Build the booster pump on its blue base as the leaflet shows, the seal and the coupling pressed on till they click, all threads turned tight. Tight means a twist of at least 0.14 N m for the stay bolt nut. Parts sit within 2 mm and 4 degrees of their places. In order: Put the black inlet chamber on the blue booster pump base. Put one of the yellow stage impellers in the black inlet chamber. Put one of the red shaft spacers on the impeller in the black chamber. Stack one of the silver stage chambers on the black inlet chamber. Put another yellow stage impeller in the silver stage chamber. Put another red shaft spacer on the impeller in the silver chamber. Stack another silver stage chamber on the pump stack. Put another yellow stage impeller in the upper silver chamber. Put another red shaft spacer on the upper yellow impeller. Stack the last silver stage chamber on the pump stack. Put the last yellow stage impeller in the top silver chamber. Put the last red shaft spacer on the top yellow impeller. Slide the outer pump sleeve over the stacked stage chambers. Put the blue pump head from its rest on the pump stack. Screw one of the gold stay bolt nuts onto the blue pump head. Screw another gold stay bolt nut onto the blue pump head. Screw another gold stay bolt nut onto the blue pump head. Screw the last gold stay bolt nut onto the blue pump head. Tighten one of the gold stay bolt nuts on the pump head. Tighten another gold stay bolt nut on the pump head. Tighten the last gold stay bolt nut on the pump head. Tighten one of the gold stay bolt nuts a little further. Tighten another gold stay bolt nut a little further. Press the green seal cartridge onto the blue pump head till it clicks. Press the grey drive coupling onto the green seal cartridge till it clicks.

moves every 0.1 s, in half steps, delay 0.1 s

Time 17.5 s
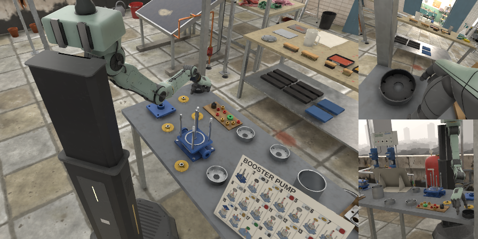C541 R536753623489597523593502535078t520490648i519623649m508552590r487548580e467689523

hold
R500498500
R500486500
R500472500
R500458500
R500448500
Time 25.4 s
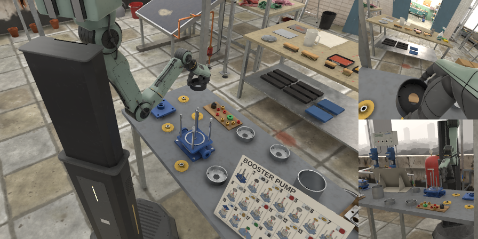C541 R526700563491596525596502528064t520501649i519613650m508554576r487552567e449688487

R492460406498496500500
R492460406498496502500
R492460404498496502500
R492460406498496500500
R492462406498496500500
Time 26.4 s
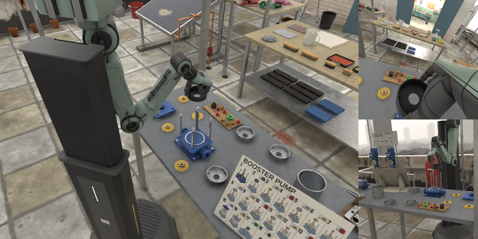C541 R521681512489596524594502535064t520501649i519613650m508554576r487552567e444690472

R493500409
R497520435498496502500
R498534462498494502500
R501524484
R502506498500500500500
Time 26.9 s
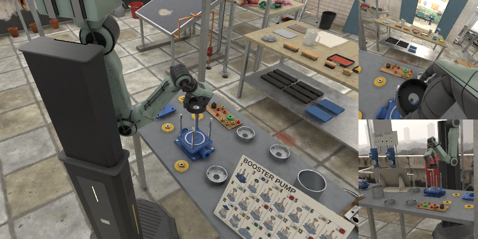C541 R519685497487596523592503539064t520501649i519613650m508554576r487552567e439691468

hold
R500498498
R500500498
R500506502500500498500
R501514506
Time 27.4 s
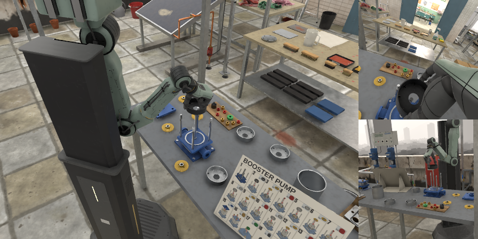C541 R519687497488597523592502539064t520501649i519613650m508554576r487552567e438691469

R501524504500500498500
R500538502
R500562500
R498582498
R498592498
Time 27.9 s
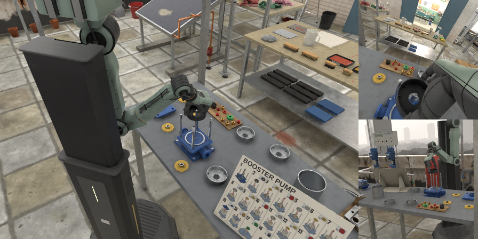C541 R520701497488597523592502539064t520501649i519613650m508554576r487552567e427691469

R500594500
R500594500
R500590500
R500580498
R500566498
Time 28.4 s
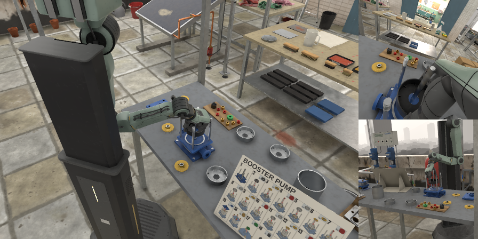C541 R520727497488597523592502539064t520501649i519613650m508554576r487552567e416690469

R500544498
R500524500
hold
hold
hold
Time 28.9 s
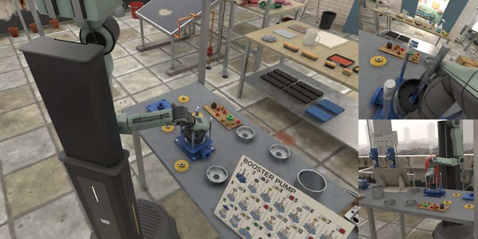C541 R520733497489597523592502539064t520501649i519613650m508554576r487552567e415690469

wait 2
R498500502
R499500504t501515501i501484502
Rt500505501i500495501
Rt500499500i500501500
hold
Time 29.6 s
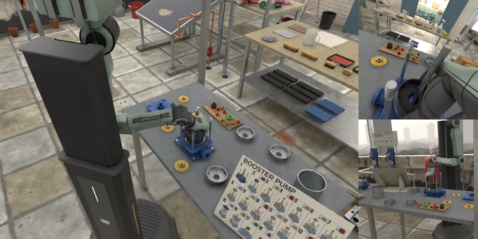C541 R520734498489597523592502539066t519499649i519614650m508554576r487552567e415690469

Ri500501500
Rt500497500i500502500m500499502r500499502
Rt500493500i500505500m500499506r500498506
Rt500491500i500508499m500500507
Ri500505499m500500507r500499506
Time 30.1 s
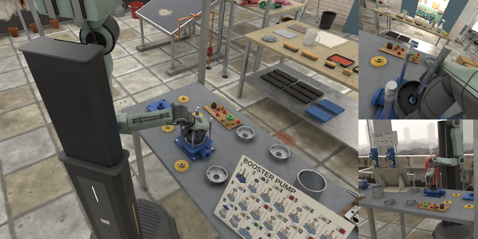C541 R520733498489597523592502539075t519493649i519621650m508553581r487550572e415690469

Rm500500507r500499506
Rm500499506r500499506
Rr500499504
Rr500499502
Rm500500501
hold
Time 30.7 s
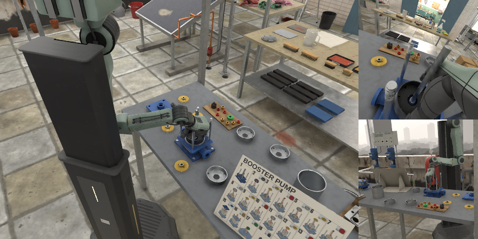C541 R520733498489597523592502539078t519490648i519621650m508553589r487548580e415690469

R500496500
R500470500
R500440500t500503500i500499500
R500416500t500506500i500496500
R500402502t500509500i500493500
R500396502t500510500i500494499
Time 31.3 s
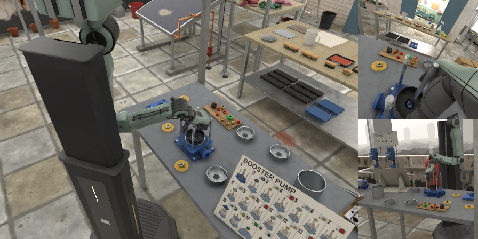C541 R519719498489597523592501538070t520495649i519614651m508553589r487548580e419690469

R501398504t500511500
R499412525t500511500i500495499
R496434548500500500500t500510497i500493499
R493472573t500510491i500490496
R490508590t501511484i500489490
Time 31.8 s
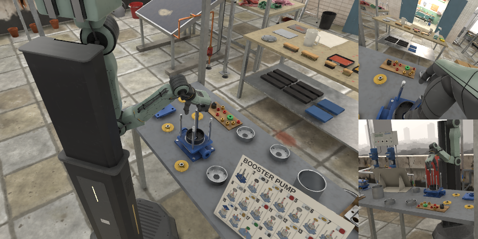C541 R519696505490597523593501538048t520511647i519605650m508553589r487548580e429691468

R488528597502502500500t502509485i502490486
R488538597t502506489i503491485
R489544592t501506494i502491490
R491548592t500508497i501491495
R491548592t500503499i500497499
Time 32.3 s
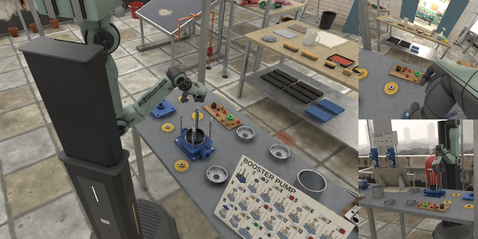C541 R516705532490597523593501537026t522525629i522587631m508553589r487548580e429691468

R489548592i500497500
R489550592i500498500
R491550592502502500500t500502500
R491548592t500501500
R490550590t501505499i501496499m500500498r500500498
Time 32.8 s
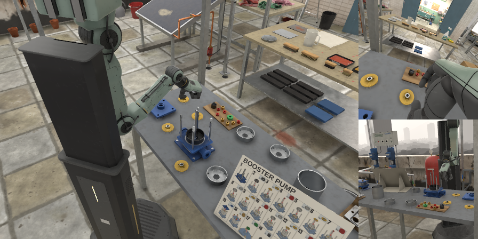C541 R513718557490597523593501537021t522528629i523583631m508553589r487548580e434691473

R491550592t500502500i500499500m500500501r500500501
R489550592t500502499i500498499m500499500r499500500
R488550590t500500501i500502500m500500501r500500501
R490550590
R492552590502502500500
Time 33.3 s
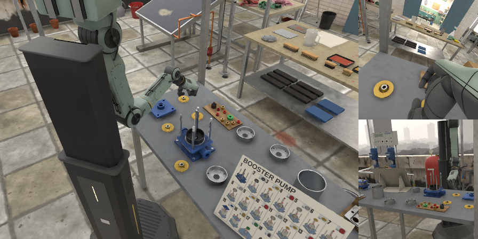C541 R510732583490597523593501537017t522531629i523581630m508552589r486548580e442689486

R492554586
R492550569t500500499
R494542550502502498500
R498524527
R499508506
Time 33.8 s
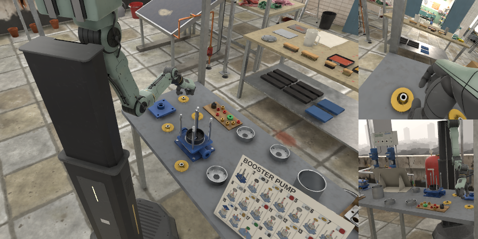C541 R508745602491597523594500535018t522531628i523582630m508553590r487548580e446686498

hold
hold
R495526517
R492552530
R491560526
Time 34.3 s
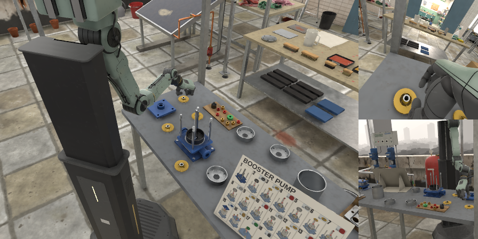C541 R507749605491597524594500535018t522531628i523582630m508553590r487548580e447684501

R495554515
R497540505
R500522500
R500510500
hold
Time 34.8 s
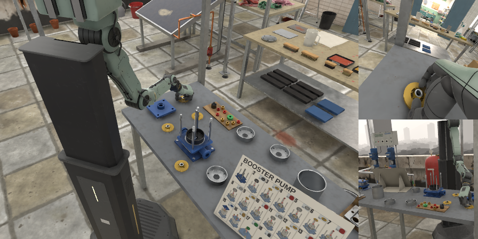C541 R506760608491597524594500535018t522531628i523582630m508553590r487548580e448683505

R500502500500500502500t500500501
Rt500501501i500499501
R500502498t500504501i500496501
Rt500505500
Ri500495500
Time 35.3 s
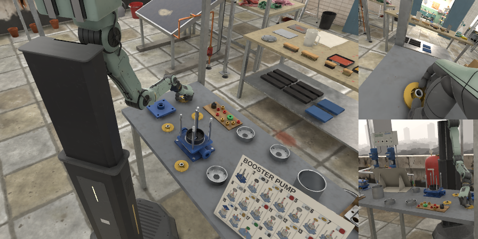C541 R506760608490596525594500535014t523533629i523580631m508553590r487548580e448683505

Ri501495500
Ri501495500
Rt500501500i501495500
Rt500502500i500495500
Rt500503500i500501500
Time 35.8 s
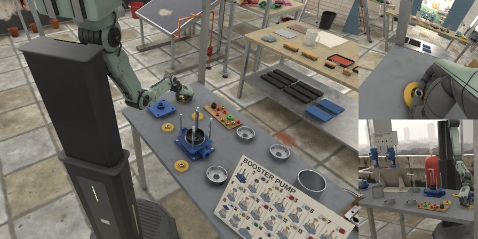C541 R506760608490596524594500535008t522536628i524573631m508553590r487548580e448683505

Rt500503499i500496498m500500499r500500499
Rt501508496i502492495m500499496r500500496
Rt501512495i502486493
Rt501510496i502489495m500500496r500500496
Rt500506498i501492497m500500496r500500497
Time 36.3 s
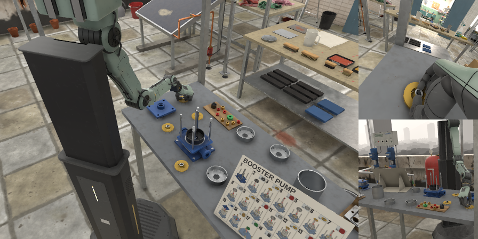C541 R506760608490597524594500535005t523538628i524572630m508552586r487548576e448683505

R500502500t500507497i501491496m500500496r500500497
Rt501509497i502490496m500500496r500500497
Rt501511496i502489495m500500496r500501497
R500498500t501513495i503487494m500500496r500501497
R500474498m500500497r500501497
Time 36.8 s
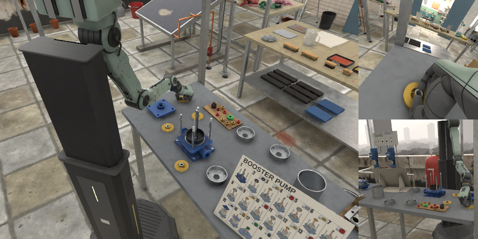C541 R506760608491597524594500535005t523538628i524572630m508552580r487549571e448683505

R502446491t501512495m500501497r500501497
R505434466t501510496i501489494
R508436439500498500500t501512495i501487493m500502498r500502499
R511440424t501513494i501486492
R511442418
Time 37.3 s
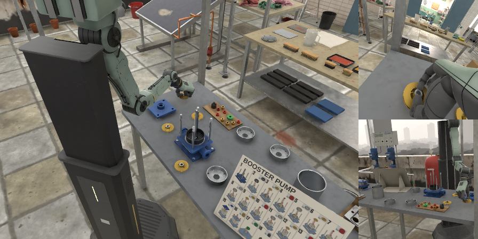C541 R508745598491597524593500536006t522538628i525572631m508554576r487551568e444687492

R511442416
R511442416
R511444416498498500500
R513444416
R512444414
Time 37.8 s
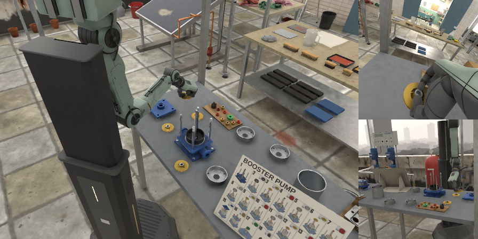C541 R511729575491597524593500536006t522538628i524572631m508554575r487552568e437691477

R512444414
R513444416500498500500
R512444414
R510446414
R510446414
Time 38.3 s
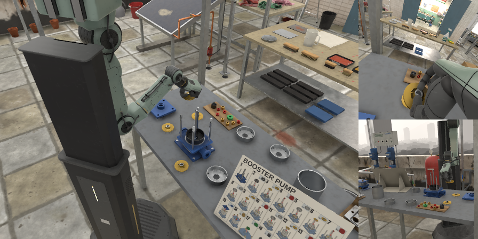C541 R514712548491596525593500537006t522538628i524572631m508554575r487552568e431691469

R513444416
R513444416
R512444414498498500500
R514446411
R514448411
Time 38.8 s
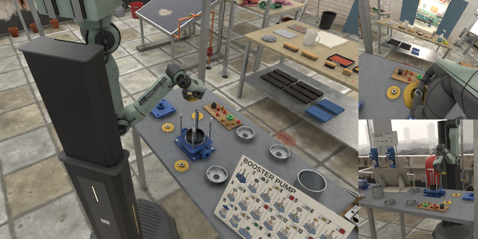C541 R516698526491596525593499538006t522538628i524572631m508554575r487552568e430691469

R513452409
R515466407
R515480407498498502500
R510506430
R506532462
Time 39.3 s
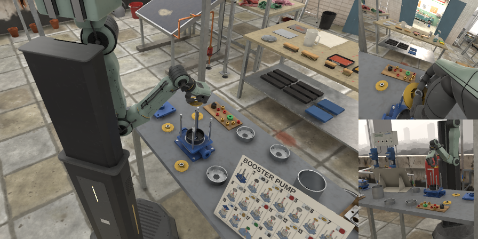C541 R520688502490596525592500539006t522538628i524572631m508554575r487552568e434691469

R503532487
hold
Rt502512495r499500499
Rt501508497i502490495
R502500498t501505498i502493496
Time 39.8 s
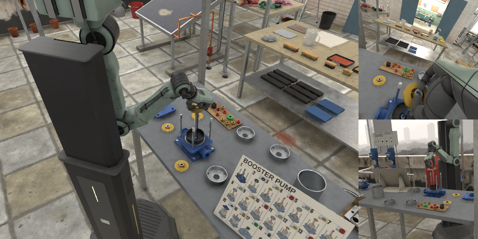C541 R520693499489596524592500539006t522538628i524572631m508554575r486552567e432691469

R500508498500500498500
R498516500i501493496
R498518500
R500518500
R500526500
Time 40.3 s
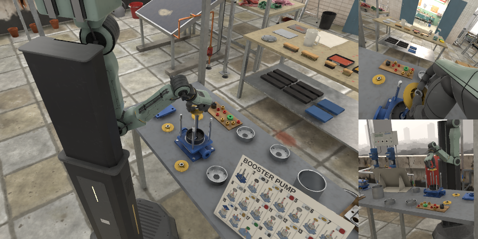C541 R520697499490597524592500539007t523537628i524571631m508554575r486552567e429691469

R500536500
R500558498
R500580498
R500590500t500508497i501492496
R502592500500500498500t500509497i502491496
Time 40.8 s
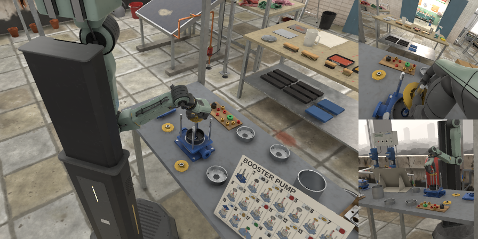C541 R520713499490597524592500539007t523537628i524571631m508554575r486552567e419691469

R502584498t500511496i502489494
R500570498t501512496i503488494
R500550498t501514495i502487493
R502532500t501512495i502488494
R502516500t500505498i500495497
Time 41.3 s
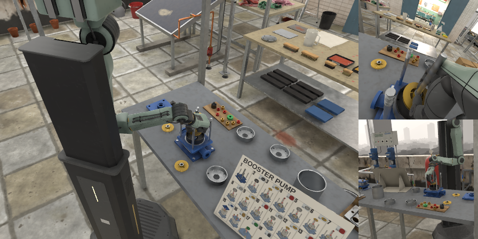C541 R520732498490597524592500539006t523538629i524571631m508554575r486552567e415690469

R500506498t500499500i500500499
Ri500501500
R502502500t500499500i500501500
Rt500499500i500501500
R500502500t500497499i500502499
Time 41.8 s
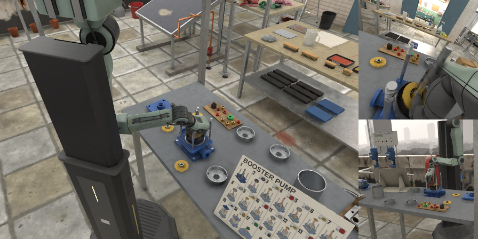C541 R520733498491597523592500539008t523536629i524573631m508554575r486552567e415690469

Rt500494500i499507500m500499505r500498505
Rt499496500m500498509r501497507
Rt499499500m500499510r501498509
R500490500m500499508r500499507
R500464500m500500505r500500505
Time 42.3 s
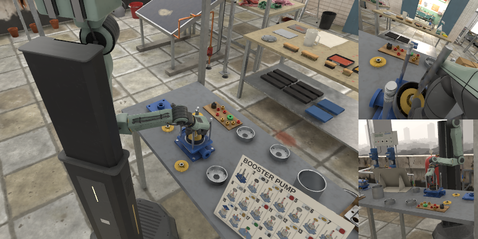C541 R520733498490597523592500539016t522531629i523580631m508553585r487549575e415690469

R500434500t500501500m500500503r500500503
R500412500m500500502
R500402502r500500501
R500400502
R500408500
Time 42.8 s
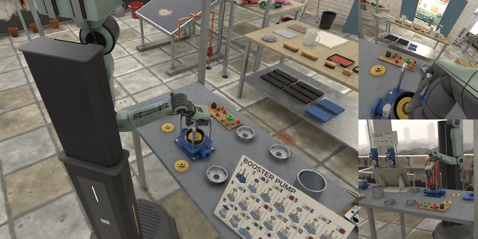C541 R520712498491597523592499539014t522533629i523580631m508552589r487549579e421691469

R500426500
R500450502
R500476502
hold
hold
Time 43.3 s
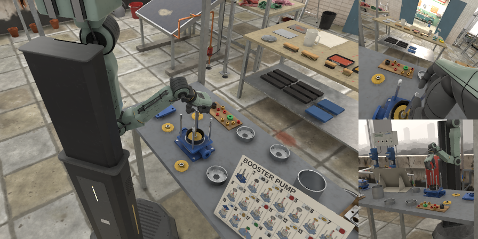C541 R520698498491597524592500539014t522533629i523580631m508552589r486549579e428691469

hold
Rt500498503i499503504
Rt501488513i497515514
Rt500473520i496532519
Rt499463516i498537512
Rt498467506i500528502
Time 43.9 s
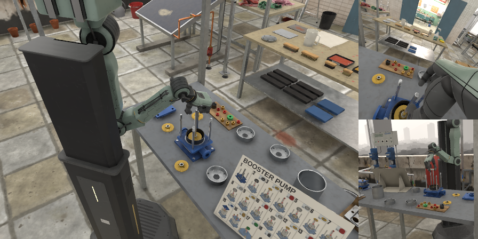C541 R520698498490597524592500539056t522507648i519611650m508552589r486549579e428691469

Rt498480499
hold
Rt499497499i500502500
hold
hold
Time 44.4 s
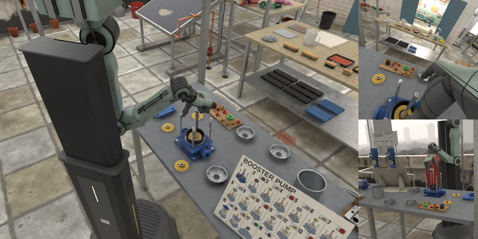C541 R520698498490597524592500539083t520487647i519626648m508552589r486549579e428691469

hold
R506480511500512500500t500508501i500497501
R513462524500522502500t500511502i500494502
R528472545498524502500t500513501i500491501
R541492567498524502500t500512500i500489501
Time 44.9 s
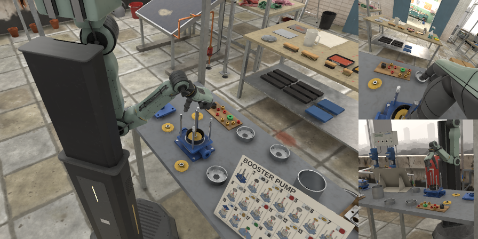C541 R524693504493597524596501526069t520497649i519619650m508552589r486549579e433691469

R550510579500522500500t500510500i500489500
R553522585500520500500t500510500i500490500
R551530585500518500500t500510500i500490500
R550536583502516500500t500511500i500490500
R550542581502516500500t500510500i500489500
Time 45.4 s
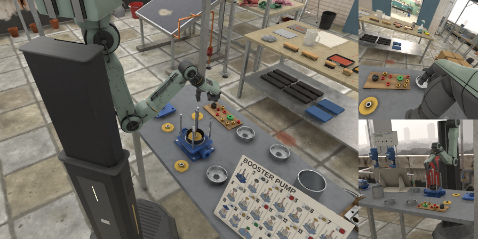C541 R538699527496597525600502508044t520514649i520602650m508552589r486549579e445690475

R550546581500518500500t500510500i500489500
R547552578500520500500t500509500i500489500
R546558574502520500500t499509500i500489500
R543568567502522500500t500499500i500498500
R537578560500524500500t500506499i501491499m500500498r500500499
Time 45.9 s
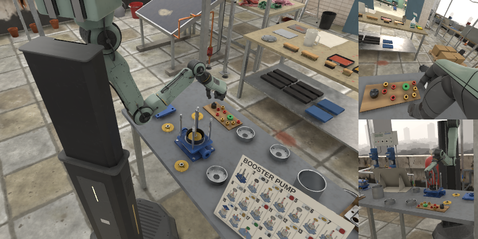C541 R551714548499597526599504489024t519526649i520587650m508552589r486549579e455687486

R528588547500524498500t500500499i500497500m500501500r500500501
R522596534502526498500t500504500i500496500m500500501
R513588522502522500500i500498500m500500501r500500501
R504570509500516500500t501511498i502488497m500500498r500500497
R502544500500510500500t499500500i500499500m499500500r500500499
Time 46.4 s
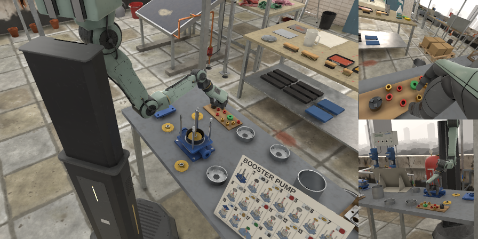C541 R557737558505597525595504469017t520530648i521580650m508552589r486549580e458684493

Rt499499500m500500501
R500502498t499496501r500500502
hold
R500502500
R502520512
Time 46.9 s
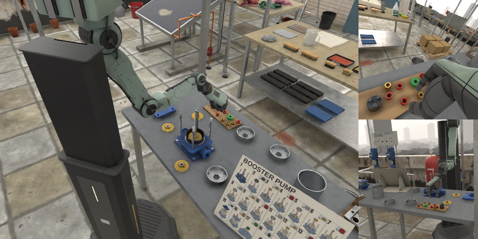C541 R557739557505597525594504467018t519530649i520582650m508552590r486549580e459684493

R507546525502502500500
R507558525
R506556517
R502544508
R500528502
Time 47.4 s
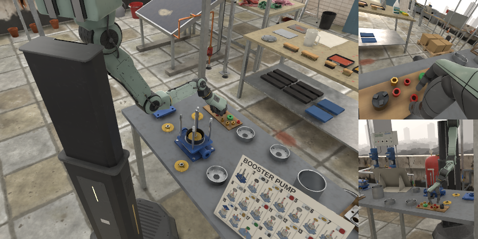C541 R558753563505596526594504467018t519530649i520582650m508552590r486549580e462682497

R500514498
hold
hold
Rt500501500i499500500
Rt500504500i500496500
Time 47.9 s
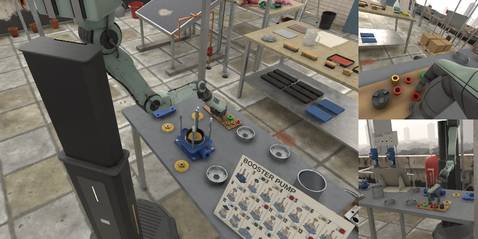C541 R559754563506596526594503467018t519530649i520581650m508552590r486549580e462682498

Rt500505500
Rt500505500i500495500
Rt500504500i500495500
Rt500504500i501495500
Rt500504500i501494500
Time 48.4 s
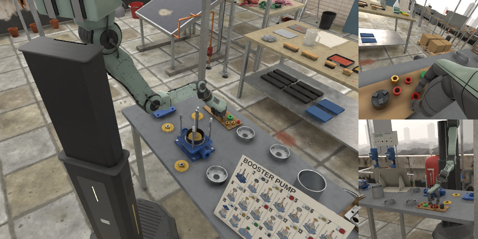C541 R559754562506596526594503467009t520536649i521577650m508552590r486549580e462682498

Rt500504500i501494500
Rt500499500i500498499
Rt500503499i500495498m500500499r500500499
Rt501506498i501493497m500499496r500500496
hold
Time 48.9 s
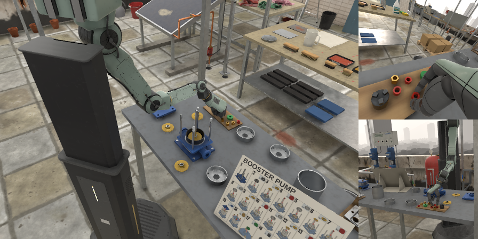C541 R559754562506596526594503467006t520538648i521574650m508552589r486549579e462682497

Ri501494499m500500496r500500496
Rt500506499m500500496r500500497
Rm500500496r500500497
Rm500500496r500500497
R498484500500498500500m500500496r500501497
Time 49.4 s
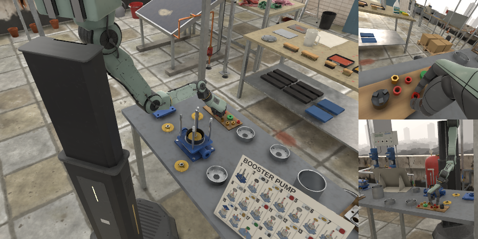C541 R559754562506596526594503467006t520538649i521573650m508552582r487549573e462682497

R498454500
R497426495500492500500t500504499i500496499m500501498r500501498
R493408487498482500500r500501499
R487406476498476500500t501505498i501495498
R483408467500476502500t501507498i501493498
